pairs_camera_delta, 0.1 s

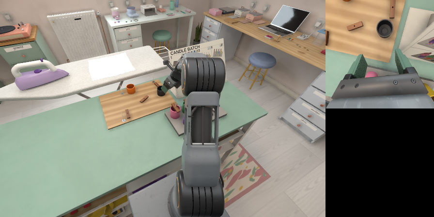R 36 -129 858, -34 36 87, 68 -54 49, 72. Base. Head -26 48. Camera 687, 0 -67 -74

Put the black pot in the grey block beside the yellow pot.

position x=-26 y=-28 z=+35 rotation rx=+0.5 ry=+6.4 rz=+7.1
